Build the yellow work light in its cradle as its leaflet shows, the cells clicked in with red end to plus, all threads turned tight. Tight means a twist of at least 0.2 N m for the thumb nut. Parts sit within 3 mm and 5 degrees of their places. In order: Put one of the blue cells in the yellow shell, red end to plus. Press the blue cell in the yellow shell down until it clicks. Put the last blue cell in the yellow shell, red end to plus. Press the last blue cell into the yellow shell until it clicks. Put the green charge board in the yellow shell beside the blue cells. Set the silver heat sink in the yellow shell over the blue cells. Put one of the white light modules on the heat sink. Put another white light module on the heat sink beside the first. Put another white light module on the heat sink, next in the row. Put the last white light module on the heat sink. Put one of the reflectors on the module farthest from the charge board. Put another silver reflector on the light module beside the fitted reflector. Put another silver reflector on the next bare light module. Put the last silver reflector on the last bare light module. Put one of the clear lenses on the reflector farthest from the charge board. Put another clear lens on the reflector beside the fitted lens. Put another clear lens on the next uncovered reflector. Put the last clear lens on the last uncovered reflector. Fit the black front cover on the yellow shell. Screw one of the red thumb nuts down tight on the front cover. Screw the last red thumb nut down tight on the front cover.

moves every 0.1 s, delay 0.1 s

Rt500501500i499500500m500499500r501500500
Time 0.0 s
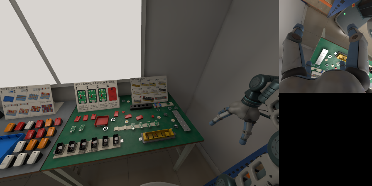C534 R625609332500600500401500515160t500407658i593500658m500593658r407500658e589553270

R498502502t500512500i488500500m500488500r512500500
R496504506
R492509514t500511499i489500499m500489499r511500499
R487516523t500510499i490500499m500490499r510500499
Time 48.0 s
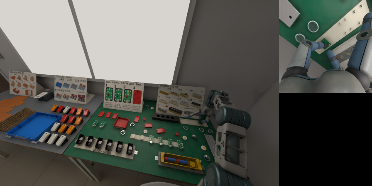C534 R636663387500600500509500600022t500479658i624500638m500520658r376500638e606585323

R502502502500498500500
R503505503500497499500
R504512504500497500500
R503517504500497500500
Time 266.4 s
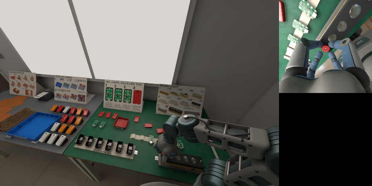C534 R537652314500600500477500403034t500473657i526500658m500527658r473500657e583553271

hold
hold
hold
hold
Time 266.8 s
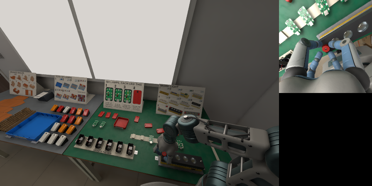C534 R537653314500600500506500400034t500473657i526500658m500527658r473500657e582553271

R500501500500500500500t500505500i495500500m500495500r505500500
R500502500
R500502500t500505500i495500500m500495500
R500501500500503500500t500505500i495500500m500495500r505500500
R500500500500521500500t500505500i497500500m500495500r505500500
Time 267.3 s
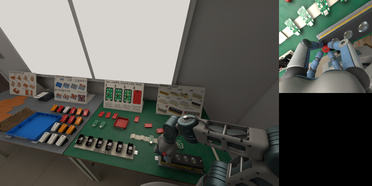C534 R537653314500600500506500400025t500478657i522500658m500522658r478500657e582553271

R500500500500540500500t500503500i500500499m500499500
R500500500500549500500t500503498i494500497m500494497r504500498
R500501500500551500500t500509495i484500493m500485493r512500494
R500501500500551500500t500515492i476500488m500477487r521500488
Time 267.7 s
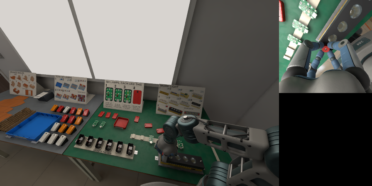C534 R537653314500600500459500409022t500480658i522500658m500521658r480500658e582553271

R500500500500551500500t500516491i475500486m500475486r523500486
R500500500500551500500i476500487r522500487
R499500500500550500500t500515492
R499499500500550500500e496500495
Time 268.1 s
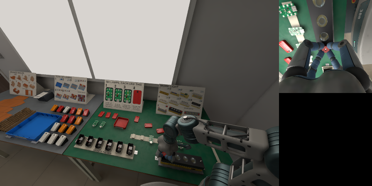C534 R537654314500600500408500462019t500482657i519500657m500519657r482500657e582552271

R500499500500551500500
R500499499500551500500
R500500500500551501500
R500500500500551501500
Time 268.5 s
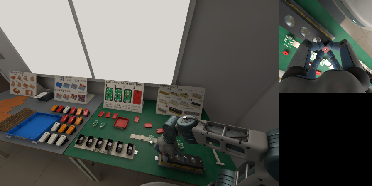C534 R537654314500600500406500534019t500481657i519500657m500519657r482500657e580553269

R500499500500551500500
R500499500500551500500
R500499500500551500500
R500499500500551500500
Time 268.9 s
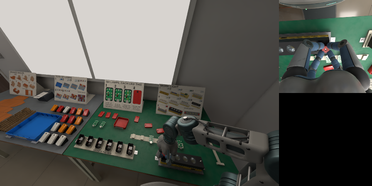C534 R537654314500600500455500589019t500482657i519500657m500519657r482500657e580553268

R500500500500549500500
R500499500500541500500
R500499500500533500500
R500500500500530500500
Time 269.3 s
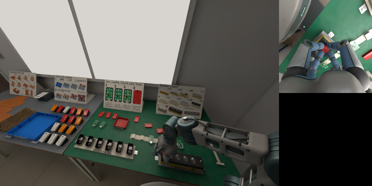C534 R537654314500600500523500597019t500482657i519500657m500519657r482500657e579553268

R500499500500529501500t500510495i483500491m500483491r515500492e502500501
R500499500500529501500
R500499500500529500500
R500499500500529500500i483500492
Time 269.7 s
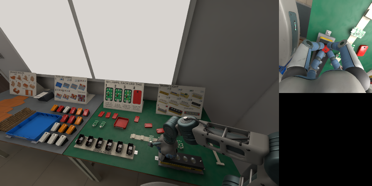C534 R537654314500600500562500579019t500481657i520500657m500519657r481500657e579553267

R500500500500528500500
R500499500500528500500t500512494i481500490m500480489r518500490
R500499500500529500500t500514493i478500488m500478488r520500488e501499502
R500500500500529500500t500515492i476500486m500476486r523500487
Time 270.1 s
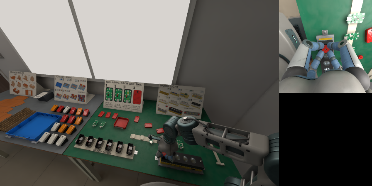C534 R537653314500600500588500547020t500481657i520500657m500520657r481500657e579553267

R500500500500529500500r522500487
R500499500500530500500t500515493i476500487
R500499500500528500500
R500499500500521500500e502500501
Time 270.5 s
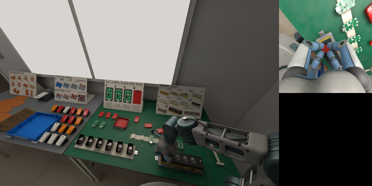C534 R537654314500600500600500506019t500481657i520500657m500519657r481500657e579553268

R500499500500515500500
R501500500499511500500
R500500500500496500500
hold
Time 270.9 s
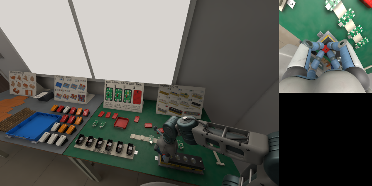C534 R537654314500600500598500482019t500481657i520500658m500520657r481500657e579553268

hold
hold
hold
R500500500500504500500
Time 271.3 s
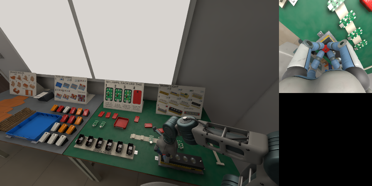C534 R537654314500600500600500490019t500481657i520500658m500520657r481500656e579553268

R500500500500507500500
hold
hold
hold
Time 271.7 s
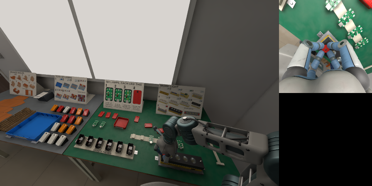C534 R537654314500600500599500485019t500481657i520500658m500520657r482500656e579553268

R500500500500507500500
R500500501500511500500
R500500500500508500500
R501500500500504500500
